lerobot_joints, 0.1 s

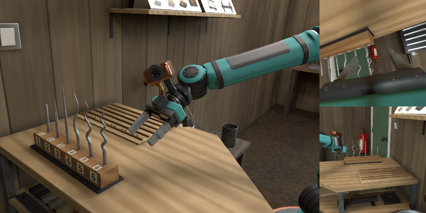R joints -20 -6 115 60 37 -76, 650 336 971, 44 71 -55, -84 54 2, 80. Base. Camera 409 942 1282, 29 -90 -33, -95 -32 4
{"j1.pos": -19.9, "j2.pos": -5.5, "j3.pos": 114.9, "j4.pos": 59.7, "j5.pos": 36.9, "j6.pos": -76.2, "grip.pos": 73, "forward.pos": 0.0, "left.pos": 0.0, "turn_left.pos": 0.0}

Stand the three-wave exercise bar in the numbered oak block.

{"j1.pos": -23.2, "j2.pos": -11.6, "j3.pos": 116.1, "j4.pos": 37.4, "j5.pos": 34.3, "j6.pos": -48.8, "grip.pos": 73, "forward.pos": 0.1, "left.pos": 0.0, "turn_left.pos": 0.0}
